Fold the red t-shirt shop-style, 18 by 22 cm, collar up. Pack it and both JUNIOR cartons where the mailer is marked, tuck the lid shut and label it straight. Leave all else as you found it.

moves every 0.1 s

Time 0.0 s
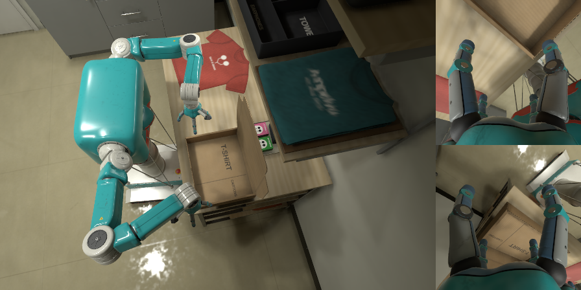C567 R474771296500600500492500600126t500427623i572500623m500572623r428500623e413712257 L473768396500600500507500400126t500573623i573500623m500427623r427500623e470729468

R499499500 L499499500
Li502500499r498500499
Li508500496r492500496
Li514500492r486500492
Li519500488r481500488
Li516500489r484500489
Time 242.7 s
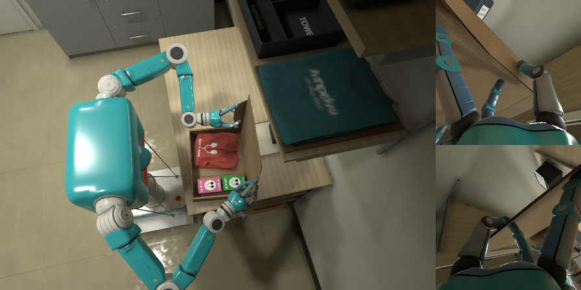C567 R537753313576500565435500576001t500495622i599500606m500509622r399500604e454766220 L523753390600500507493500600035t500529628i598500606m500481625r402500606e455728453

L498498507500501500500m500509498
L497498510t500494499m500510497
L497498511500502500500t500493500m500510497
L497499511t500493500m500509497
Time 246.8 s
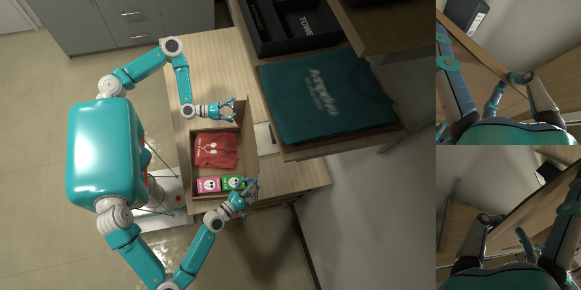C567 R537753313577500564436500577024t500489622i602500603m500527622r399500604e454766220 L522753399600500503497500600000t500504621i598500606m500494619r402500606e449727462

Rm500507501
Rm500507501
Ri498500502m500510501r501500501
R498498499500501500500
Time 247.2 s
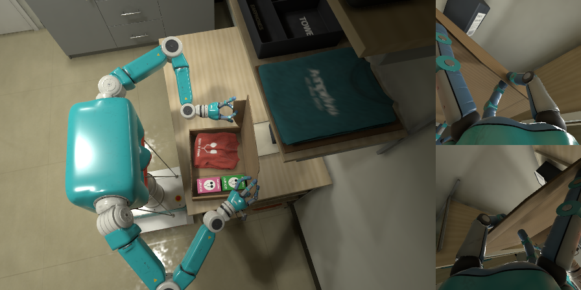C567 R537753313577500564436500577034t500489623i601500604m500536623r399500604e454766220 L522753399600500503497500600000t500504621i598500606m500494619r402500606e449727462

R498498497500502500500
R498499495500504500500i498500502r501500501
R497499493500506500500r502500501
R496498492500509500500
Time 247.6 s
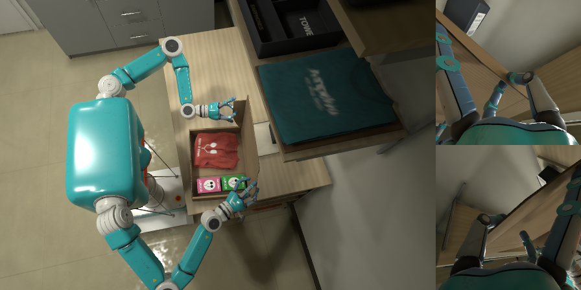C567 R536753310581500558442500581038t500488623i599500606m500540623r401500606e453768220 L522753399600500503497500600000t500504621i598500606m500494619r402500606e449727462

R497498491500511500500t500500501r501500501
R497498495500513500500
R497498499500514499500t500500501
R498498501500514499500
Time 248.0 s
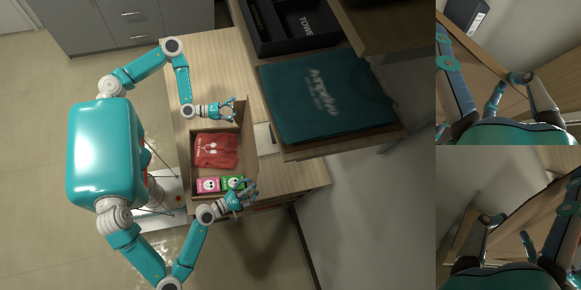C567 R536753308591500542458500591039t500487624i599500606m500540623r402500606e453776225 L522753398600500503497500600000t500504621i598500606m500494619r402500606e449727462

R498498501500514500500i499500501
R498498501500515500500t500502498i498500501
R498498502500515499500t500504497
R498498501500515499500t500505496i498500502m500499500
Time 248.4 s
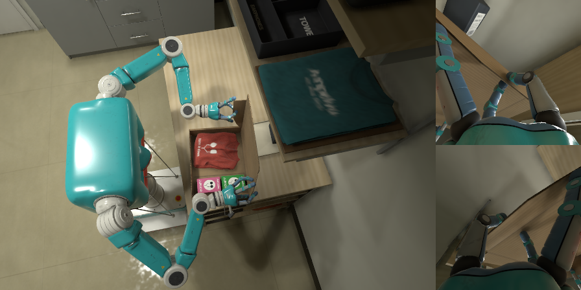C567 R535753308598500521479500598039t500487623i597500607m500540623r402500606e457783235 L522753399600500503497500600000t500504621i598500606m500494619r402500606e449727463

R497498501500515500500t500505496i498500502
R496498501500515500500t500505496i499500501m500498500
R495498501500515499500t500504498m500497500
R495498501499515499500
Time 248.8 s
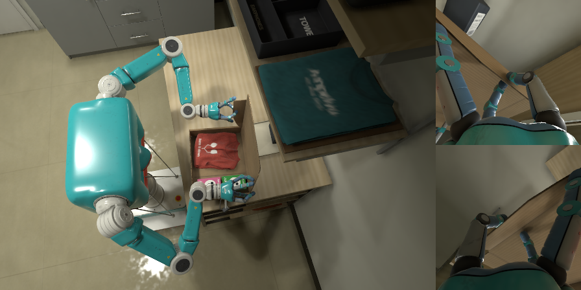C567 R534753308600500500500500600038t500489622i597500607m500541623r402500606e461788246 L522753399600500503497500600000t500504621i598500606m500494619r402500606e449727462

R494498502499515500500t500499502i501500499m500498500
R494498503500515500500t500499503
R495498503500515499500t500500503m500498501
R495498504500514499500t500503501
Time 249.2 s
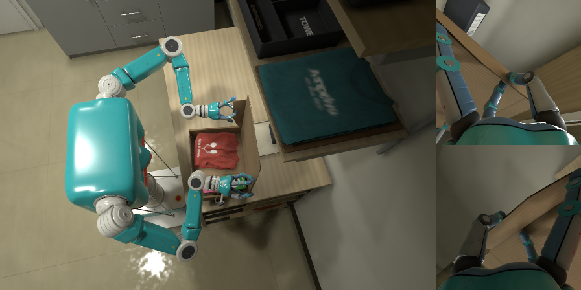C567 R532753308598500479521500598042t500484627i598500607m500539623r402500606e464790258 L522753399600500503497500600000t500504621i598500606m500494619r402500606e449727462

R496499503500512500500t500508497m500498502
R497499503500509500500t500513493m500500502
R497499503500507500500
R498499503500505500500
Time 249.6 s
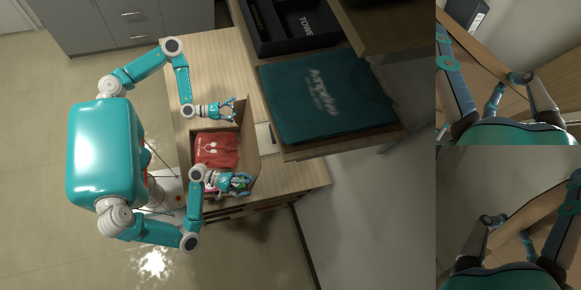C567 R531753309594500467533500594037t500489624i598500606m500539625r402500606e466790266 L522753399600500503497500600000t500504621i598500606m500494619r402500606e449727463

R498498502500503500500t500499499m500501498
Rt500497499m500504498
Rt500496499m500505498
R500499501m500505498
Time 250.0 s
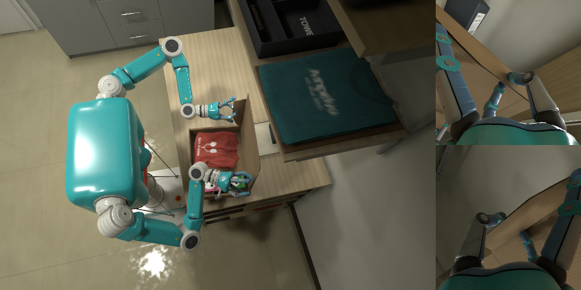C567 R530753309593500464536500593042t500484624i598500606m500540623r402500606e467790267 L522753399600500503497500600000t500504621i598500606m500494619r402500606e449727463

Rt500503497m500505498
Rt500508497m500504499
hold
L499498499
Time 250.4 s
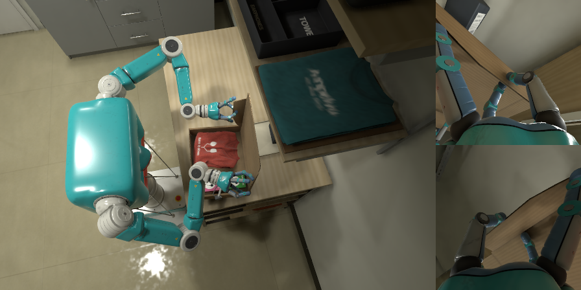C567 R531753309593500464536500593043t500486623i598500606m500543621r402500606e467790267 L522753399600500503497500600000t500504621i598500606m500494619r402500606e449727463

R499499502 L499498498500499500500
L499498495500498500500
R499498503e497504505 L500498493500497500500
R498498505e495507509 L500498493500496500500
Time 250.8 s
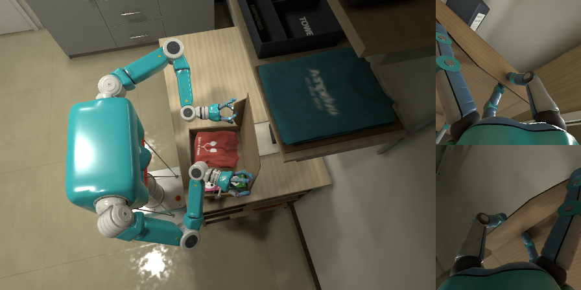C567 R531753309593500464536500593043t500487623i598500606m500543621r402500606e466791268 L522753397600500506494500600000t500504620i598500606m500493620r402500606e451728460

R498499506e495506509 L500498491500496500500
R498499506t500503500m500495502e498503506 L500498490500496500500
R498499507500499500500t500505500e499502505 L499498490500495500500
R498499508500498500500t500508499m500495502 L499498490500495499500
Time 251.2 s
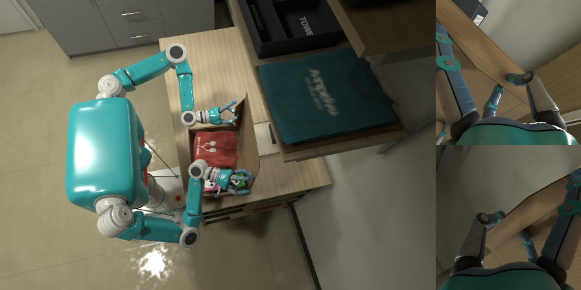C567 R530753311593500464536500593044t500482626i598500606m500540623r402500606e465792271 L522753394599500515485500599000t500502619i598500606m500491622r402500606e455729455

R498499509500497500500t500514496 L499498490500496500500
R497499510500497500500t500518493m500500501 L499499490500497500500
R497499511500496500500t500522488m500501500 L498499490500497500500e507501486
R497499510500495500500t500519487 L498499492500498500500e505500490
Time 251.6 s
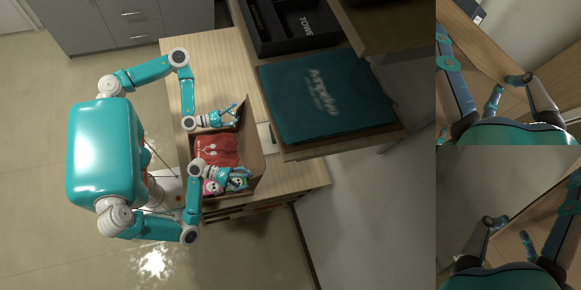C567 R529753315595500468532500595030t500495621i598500606m500539624r402500606e465793273 L522753391598500521479500598000t500499617i598500606m500489623r402500606e457730449

R496499509500495500500t500510490 Le503499493
R494499509500495500500t500500495 L499498497
R493499510500495500500t500490502
R493498509500495500500t500484506 L499498498
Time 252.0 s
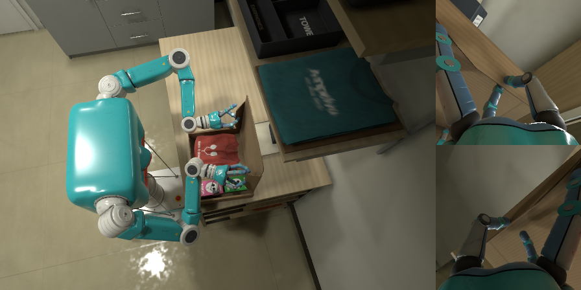C567 R527753318597500474526500597035t500491619i598500606m500540623r402500606e465794273 L522753391598500521479500598000t500498616i598500606m500489623r402500606e458729448

R494499509500494500500t500481507
R496499509500494500500t500489505
R498499507500495500500t500502502
R498499506500496500500t500509500
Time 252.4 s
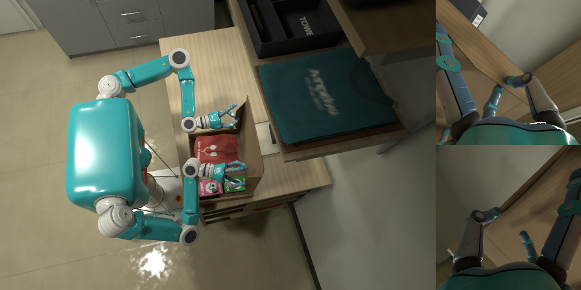C567 R526753322598500481519500598051t500475627i598500606m500540623r402500606e464794273 L522753390598500520480500598000t500498616i598500606m500489623r402500606e458729448

R498499505
R499499504500498500500
hold
hold
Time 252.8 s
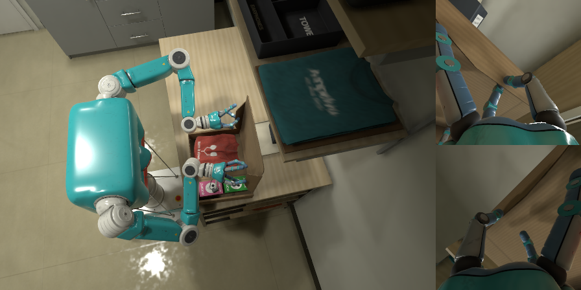C567 R526753323599500483517500599047t500479627i598500606m500540623r402500606e464794273 L522753390598500520480500598000t500498616i598500606m500489623r402500606e458729448

Rt500487501
Rt500491498
Rt500493497
Rt500494497
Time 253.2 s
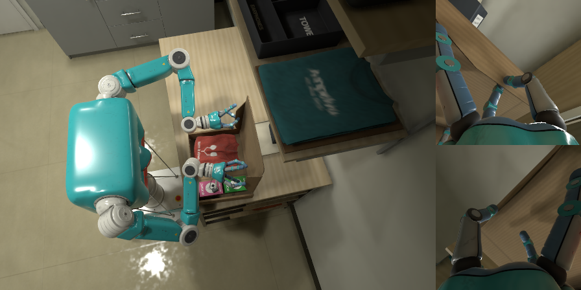C567 R526753323599500483517500599059t500468626i598500606m500540623r402500606e464794273 L522753390598500520480500598000t500498616i598500606m500489623r402500606e458729448

Rt500494496
Rt500491497
R499498500t500491498
Rt500495501
